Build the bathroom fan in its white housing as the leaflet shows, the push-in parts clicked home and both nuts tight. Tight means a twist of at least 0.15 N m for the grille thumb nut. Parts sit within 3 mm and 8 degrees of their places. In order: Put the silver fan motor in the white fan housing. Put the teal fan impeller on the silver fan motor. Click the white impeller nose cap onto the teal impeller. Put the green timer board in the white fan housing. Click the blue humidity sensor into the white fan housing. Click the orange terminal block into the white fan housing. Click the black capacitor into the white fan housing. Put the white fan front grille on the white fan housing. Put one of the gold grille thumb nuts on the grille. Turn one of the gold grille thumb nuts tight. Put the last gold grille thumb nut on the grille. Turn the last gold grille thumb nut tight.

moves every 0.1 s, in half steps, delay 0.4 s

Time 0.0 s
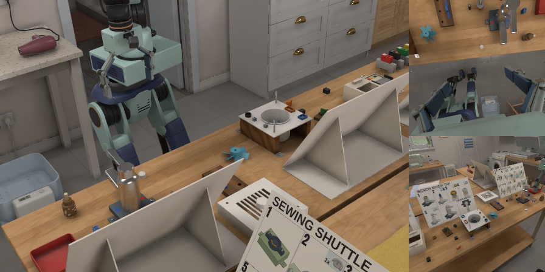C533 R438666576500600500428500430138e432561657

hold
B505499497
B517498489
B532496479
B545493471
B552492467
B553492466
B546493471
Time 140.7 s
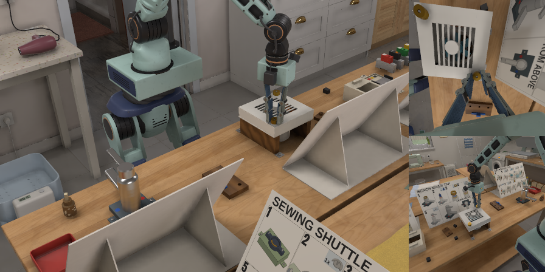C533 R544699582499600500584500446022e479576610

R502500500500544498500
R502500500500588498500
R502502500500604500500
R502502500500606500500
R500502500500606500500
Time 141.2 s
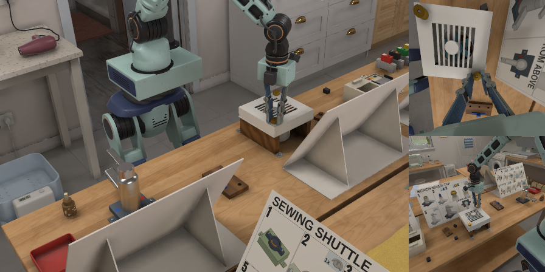C533 R544699582500600500581500442022e479576610

R500502500500606500500
R500502500500606500500
R500502500500606500500
R500502500500604500500
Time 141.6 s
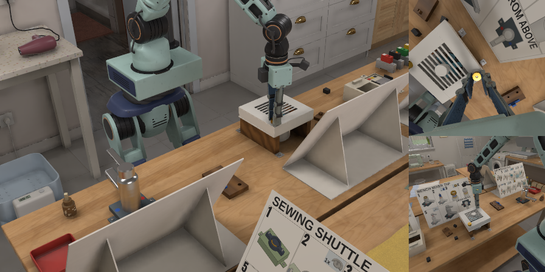C533 R544699582500600500517500401022e483575614

R500502500500604500500
R500502500500606502500
R500502500500606502500
R500502500500604500500
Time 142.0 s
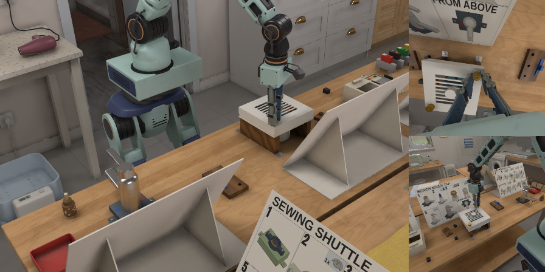C533 R544699582500600500449500414022e486574620

R500502500500604500500
R500502500500604500500
R500502500500604500500
R500502500500604502500
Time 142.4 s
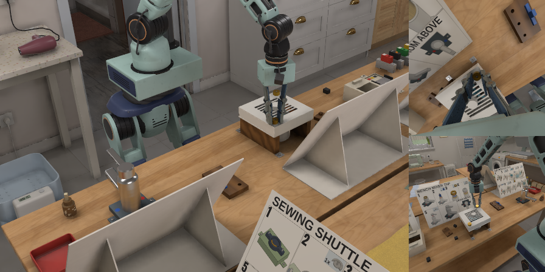C533 R544699582500600500401500486022e490574625

R500502500500606502500
R500502500500604502500
R500502500500604502500
R500502500500604502500
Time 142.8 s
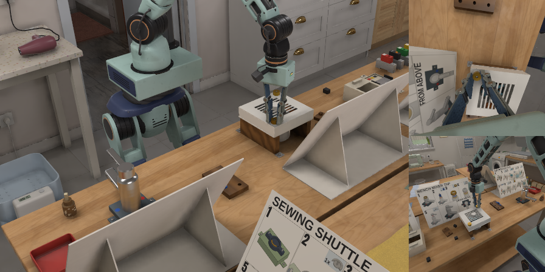C533 R544699582501600500421500561022e493575629

R500502500500598500500
R500500500500560500500
R500500500500514502510
R500500500500458500500
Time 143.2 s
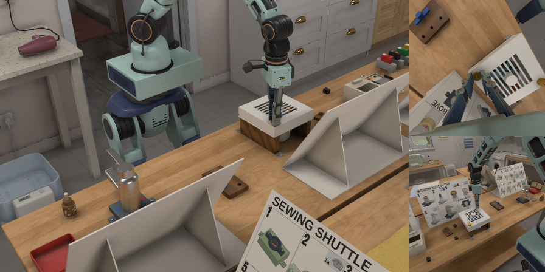C533 R544699582500600500479500598022e497576635

R500500500500416500500
R500500500500398500500
R502500500500394500500
R502500500500392500500
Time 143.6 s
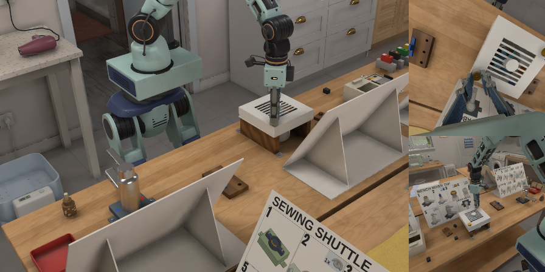C533 R544699582500600500519500598024e500577638

R500500500500394500500
R500500500500394500500
R500500500502396500500
R500498500502394500500
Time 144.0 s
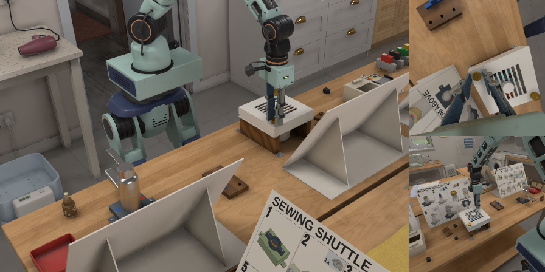C533 R544699582500600500446500584032e496576633

R500498500500394498500
R500500500500396498500
R500500500500394500500
R500500500500396500500
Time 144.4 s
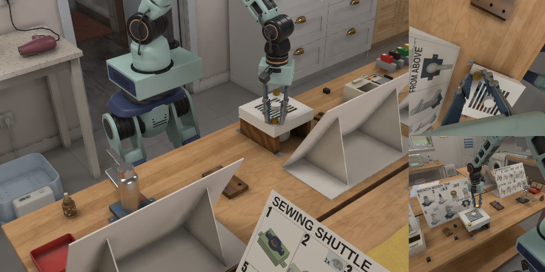C533 R544699582500600500402500519032e493575628

R500500500500394500500
R500500500500394500500
R500502500500394500500
R500500500500394500500
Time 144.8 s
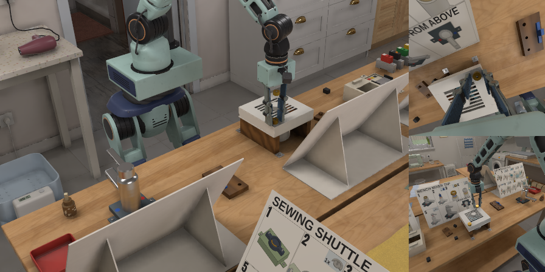C533 R544699582500600500418500443032e489574623

R500500500500396500500
R500500500500396500500
R500500500500394500500
R500500500500396500500
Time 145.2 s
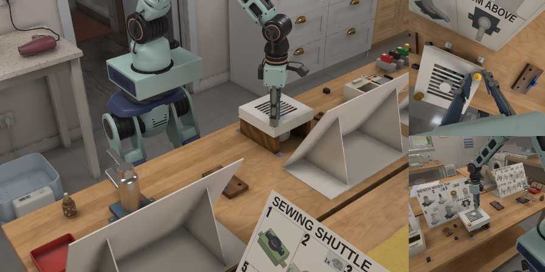C533 R544699582500600500485500401032e485574618

R500500500500402500500
R500500500500440500500
R500500500500480500500
hold
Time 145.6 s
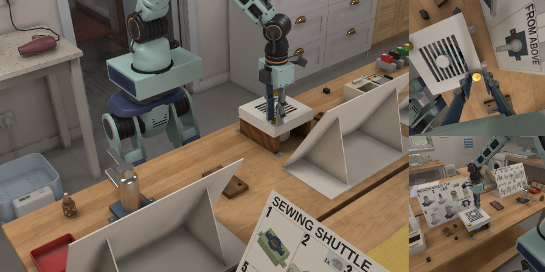C533 R544699582500600500560500420032e481575613

R500500500500500500468
hold
hold
hold
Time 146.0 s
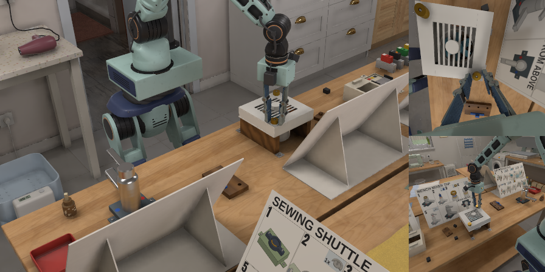C533 R544699582500600500585500447032e479576609

R502500500
hold
hold
hold
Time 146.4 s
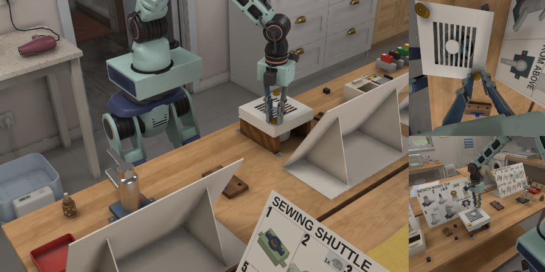C533 R544699582500600500585500447022e479576609

R502500500500544500500
R502500500500590500500
R502500500500604500500
R502500500500606500500
R502500500500608500500
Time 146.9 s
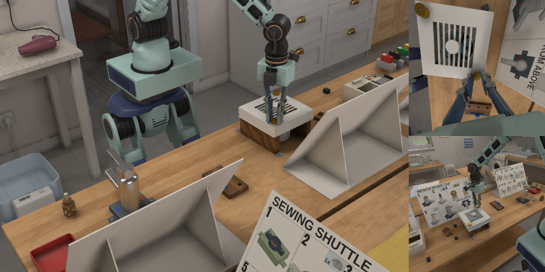C533 R544699582500600500585500447022e479576609

R502500500500608500500
R502500500500608500500
R502500500500608500500
R502500500500606500500
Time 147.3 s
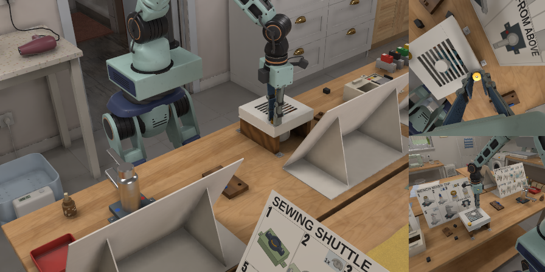C533 R544699582500600500539500408022e482575614

R502500500500606500500
R502500500500606500500
R502500500500606500500
R500500500500606500500
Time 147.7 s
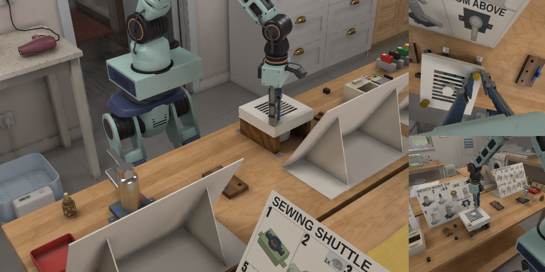C533 R544699582500600500460500408022e486574620

R500500500500608500500
R500500500500606500500
R500500500500604500500
R500500500500604500500
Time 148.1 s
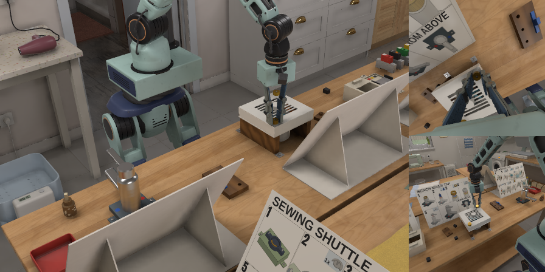C533 R544699582500600500403500474022e490574625

R500500500500606500500
R500500500500606502500
R500500500500604502500
R500500500500606502500
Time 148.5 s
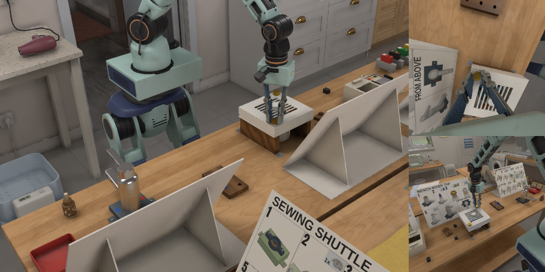C533 R544699582500600500415500553022e493575629

R500500500500598500500
R500500500500562500500
R500500500500514500510
R500500500500458500500
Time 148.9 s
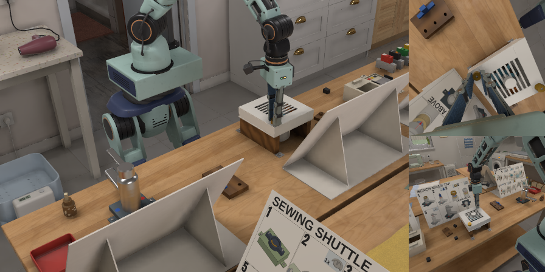C533 R544699582500600500479500598022e498576635

R500500500500414500500
R500500500500396500500
R500500500500396500500
R500500500500394500500
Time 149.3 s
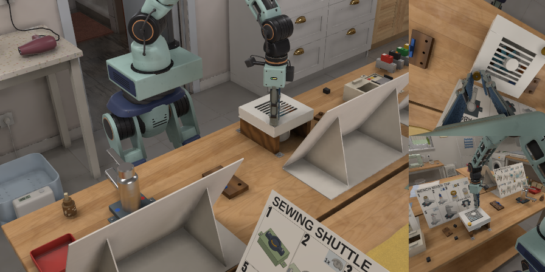C533 R544699582500600500524500597023e500577638

R500500500500396500500
R500500500500394500500
R500500500500394500500
R500498500500396500500
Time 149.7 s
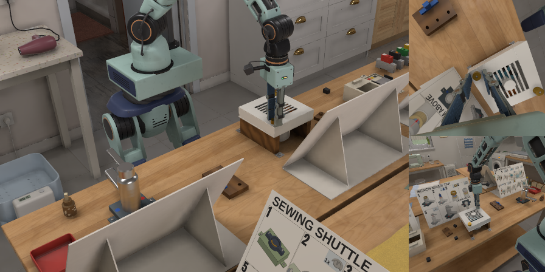C533 R544699582500600500454500589032e496576633

R500498500502394500500
R500500500502396500500
R500502500500396500500
R500500500500396500500
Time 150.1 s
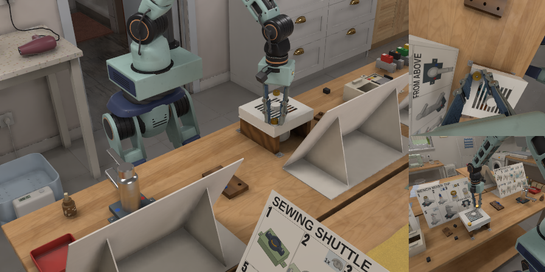C533 R544699582500600500404500529032e493575628

R500498500500396500500
R500500500500394500500
R500500500502394500500
R500500500502394500500
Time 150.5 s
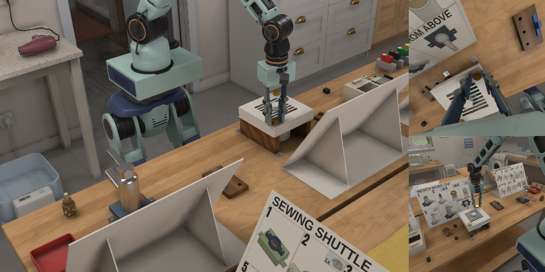C533 R544699582500600500413500452032e489574623

R500500500500394500500
R500500500500394500500
R500500500500394500500
R500500500500394500500
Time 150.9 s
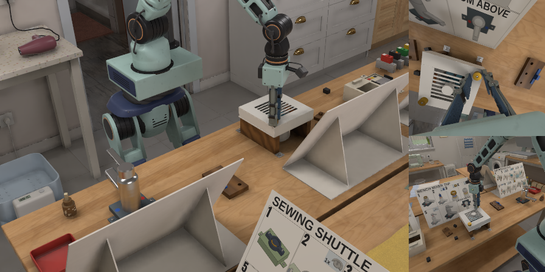C533 R544699582500600500473500404032e485575618

R500500500500402500500
R500500500500440500500
hold
hold
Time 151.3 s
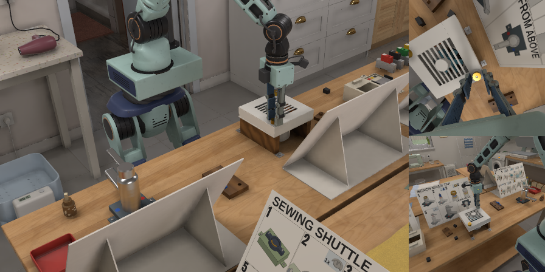C533 R544699582500600500551500414032e481575613

R500500500500500500468
hold
hold
hold
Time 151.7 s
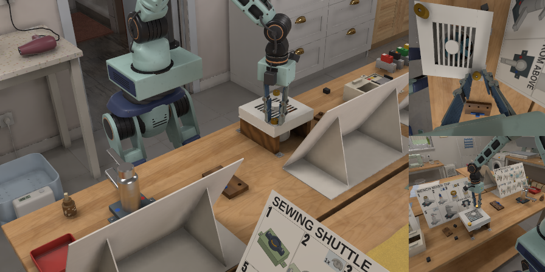C533 R544699582500600500585500447032e479576610

hold
hold
hold
hold
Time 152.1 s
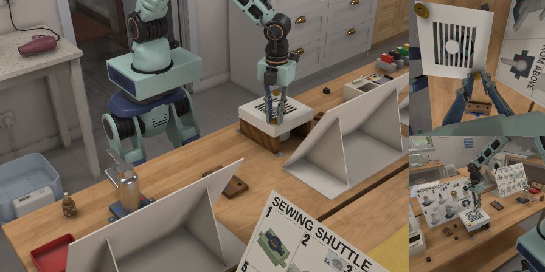C533 R544699582500600500585500447022e479576610

R502500500500542500500
R502500500500582500500
R502500500500594500500
R502500500500594500500
R502500500500596500500
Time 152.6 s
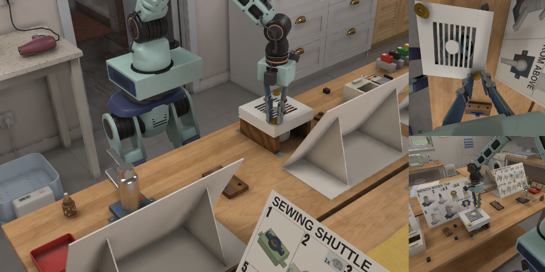C533 R544699582500600500585500447022e479576610

R500500500500596500500
R500500500500594500500
R500500500500596500500
R502500500500594500500
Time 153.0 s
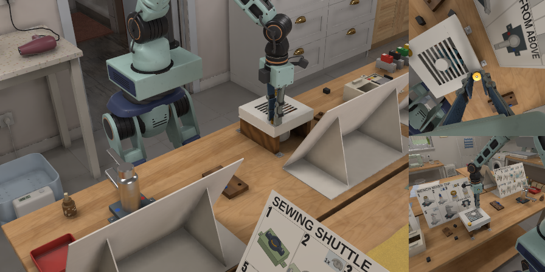C533 R544699582500600500534500406022e482575614

R502500500500594500500
R500500500500596500500
R500500500500598500500
R500500500500594500500
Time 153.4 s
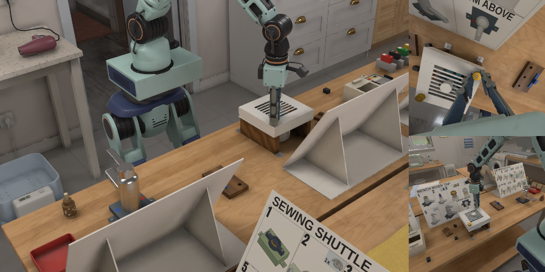C533 R544699582500600500471500404022e486574619

R500500500500594500500
R500500500500596500500
R500500500500594500500
R500500500500578500500
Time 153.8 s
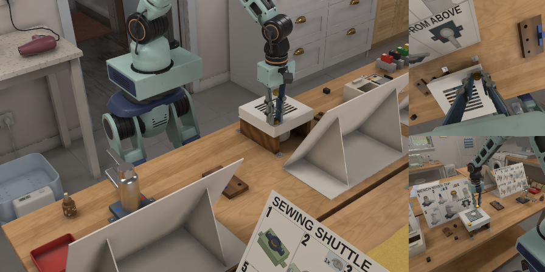C533 R544699582500600500410500456022e489574623

R500500500500560500500
R500500500500552500500
R500500500500554502500
R500500500500554502500
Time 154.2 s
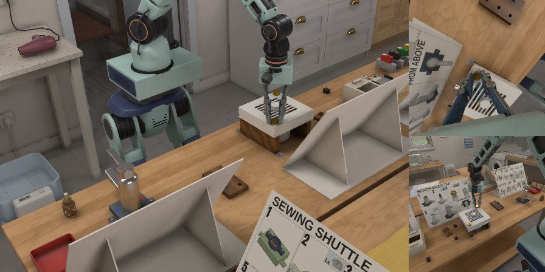C533 R544699582500600500403500525022e492574628

R500500500500552500500
R500500500500552500500
R500500500500552500500
R500500500500552500500
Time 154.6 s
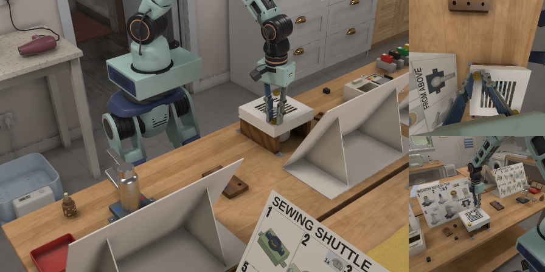C533 R544699582500600500423500564022e494575630

R500500500500550502500
R500500500500538502500
R500500500500490500500
hold
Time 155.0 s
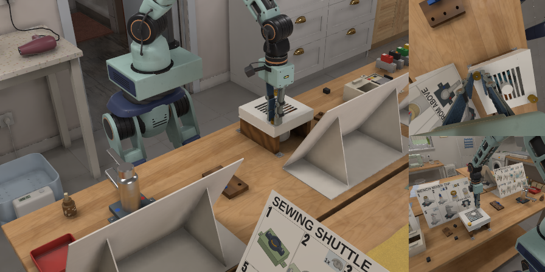C533 R544699582500600500454500589022e496575633

hold
hold
hold
R500500500500518498500
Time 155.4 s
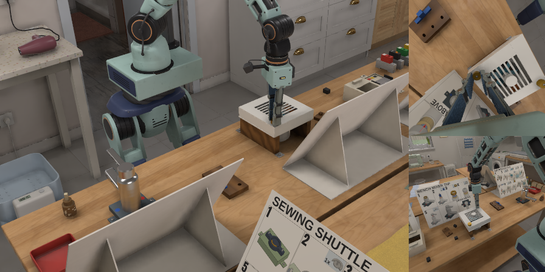C533 R544699582500600500472500596022e497576634

R500500500500536498500
R500500500500528500500
hold
hold
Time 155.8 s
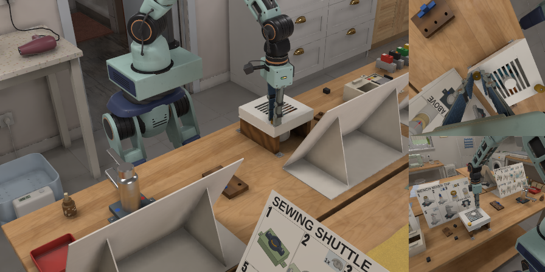C533 R544699582500600500469500595022e497576634

R500500500500510500500
R500500500500516500500
R500500500500512500500
R500500500500506500500
